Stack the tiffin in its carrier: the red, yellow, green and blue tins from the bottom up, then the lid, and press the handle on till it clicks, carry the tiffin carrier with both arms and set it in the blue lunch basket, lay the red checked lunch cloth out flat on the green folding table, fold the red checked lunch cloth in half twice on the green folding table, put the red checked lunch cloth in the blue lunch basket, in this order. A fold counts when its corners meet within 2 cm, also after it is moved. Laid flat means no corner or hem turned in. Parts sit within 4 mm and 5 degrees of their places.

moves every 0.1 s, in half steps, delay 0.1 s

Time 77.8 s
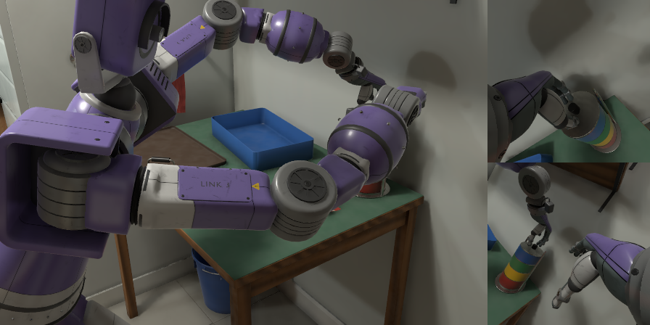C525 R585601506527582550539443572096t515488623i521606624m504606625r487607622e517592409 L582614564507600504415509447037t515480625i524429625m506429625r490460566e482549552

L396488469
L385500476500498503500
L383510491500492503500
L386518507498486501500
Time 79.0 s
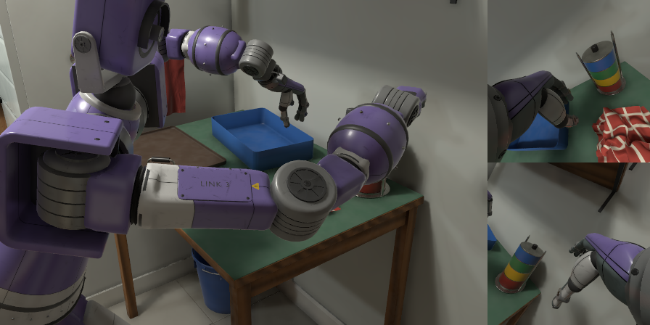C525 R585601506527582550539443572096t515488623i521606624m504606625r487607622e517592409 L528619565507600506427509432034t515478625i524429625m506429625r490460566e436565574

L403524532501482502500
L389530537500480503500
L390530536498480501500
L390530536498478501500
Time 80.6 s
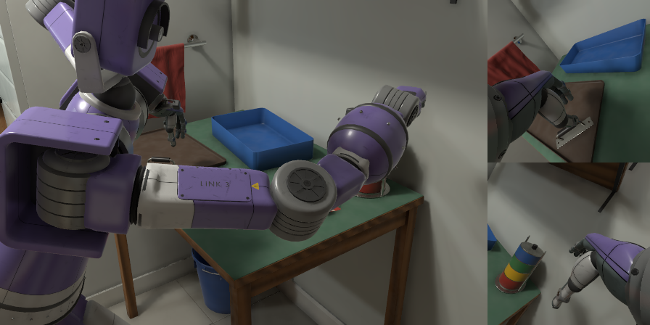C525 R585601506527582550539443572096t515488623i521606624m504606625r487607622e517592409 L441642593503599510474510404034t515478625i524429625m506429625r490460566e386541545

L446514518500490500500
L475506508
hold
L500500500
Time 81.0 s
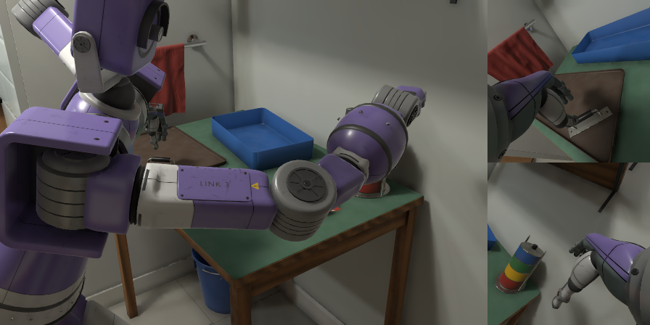C525 R585601506527582550539443572096t515488623i521606624m504606625r487607622e517592409 L432645595503599510480510403034t515478625i524429625m506429625r490460566e383542543

hold
hold
L502518499500498500500t500496500i500503500m500503500
L503538497t500494500i500505500m500505500e508524527
L503552497i500505500e515532538
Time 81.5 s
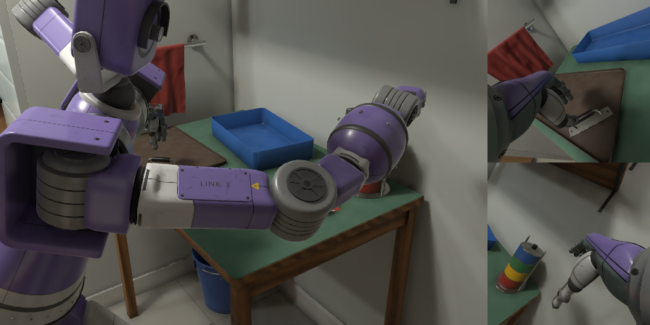C525 R585601506527582550539443572096t515488623i521606624m504606625r487607622e517592409 L432647595503599510481510402031t515476625i524430625m506430625r490460566e383545545

L502554499t500495500i500505500m500505500
L500546500t500495500i500505500m500505500
L500532500t499495500i500505500m500505500
L500516500t499495500i500505500m500505500
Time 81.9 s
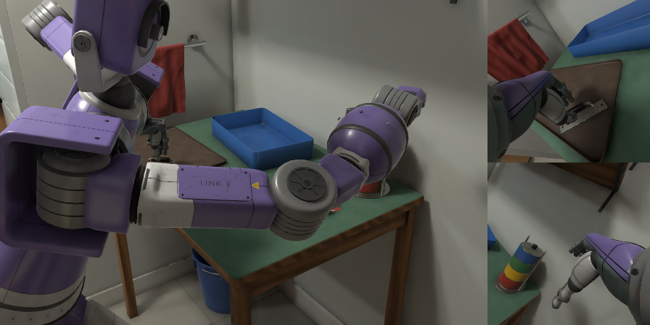C525 R585601506527582550539443572096t515488623i521606624m504606625r487607622e516592409 L432657595502599510481511402018t516470625i524436625m506437625r490460566e384552550

Lt500495500i500505500m500505500
Lt500499500i500505500m499500500
Lt502479492i498509496m499509495r500500498
Lt505460478i497518491m499518489r500500497
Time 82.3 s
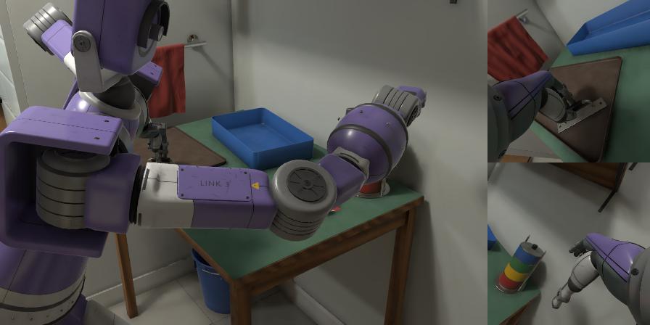C525 R585601506527582550539443572096t515488623i521606624m504606625r487607622e516592409 L432658595502599510481511402013t515468625i524440626m506439626r490460566e384553551

Lt509448464i495526486m499525485
L500498500t508451466r500500497
L500486500i494527486m496526485r500500497
L500470500
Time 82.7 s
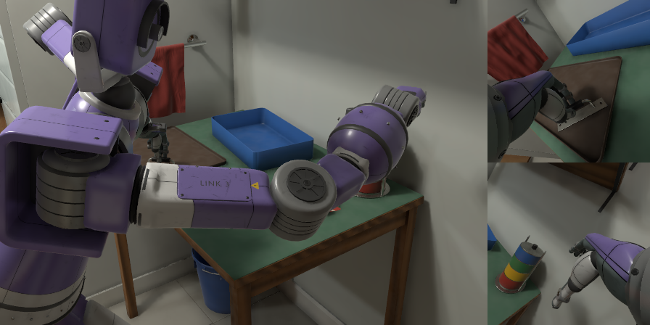C525 R585601506527582550539443572096t515488623i521606624m504606625r487607622e516592409 L432658595502599510481510402008t515463624i524441625m506440625r491459562e384552550

L500448500r499500497
L500434500
L500440500m497527484r500499497
L500460500
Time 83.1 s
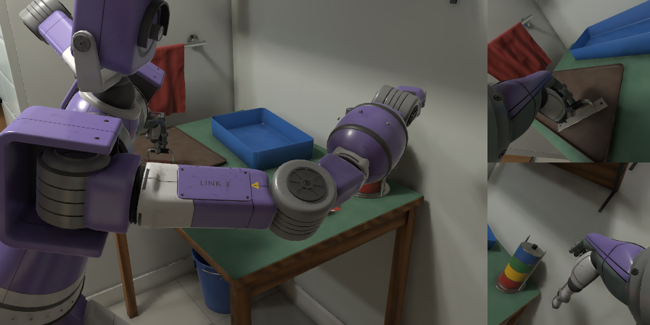C525 R585601506527582550539443572096t515488623i521606624m504606625r487607622e516592409 L432647595502599510481511402008t515463623i524441625m507440625r490459559e385542545

L501480502
Lt509453467r500499498
hold
hold
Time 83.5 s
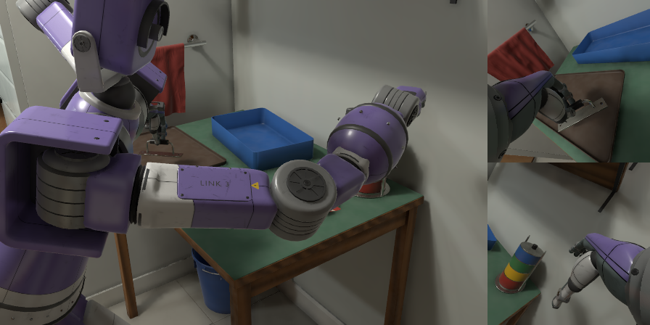C525 R585601506527582550539443572096t515488623i521606624m504606625r487607622e516592409 L432643595502599510481510402008t515463623i524441625m507440625r490458557e386539544

hold
L504498502
L516498510500504500500
L535496522500510500500e520504520
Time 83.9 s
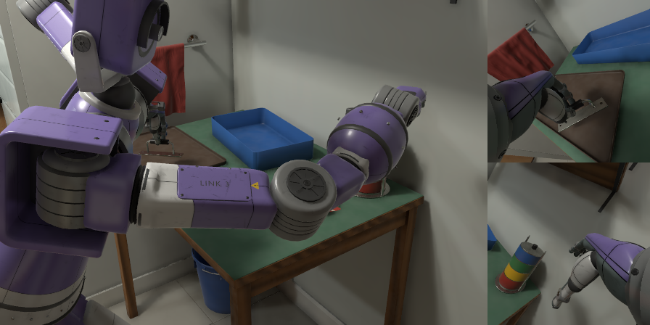C525 R585601506527582550539443572096t515488623i521606624m504606625r487607622e516592409 L434643596503599510480511403008t515463624i524441625m507440625r490458556e387539544

L556494533500516500500e525508529
L575490540501518502500e532514536
L594486543500520500500e538518544
L612482543500522500500e544522547
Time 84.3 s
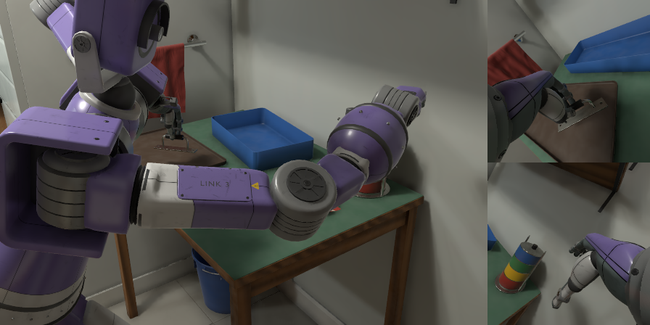C525 R585601506527582550539443572096t515488623i521606624m504606625r487607622e517592409 L448641604503599510468510406008t515463624i524441625m507440625r490458556e393541552

L625474539500524500500e548528548
L640470532500522500500e548538548
L653460522502522499500e548552551
L665452509502522499500e555574556
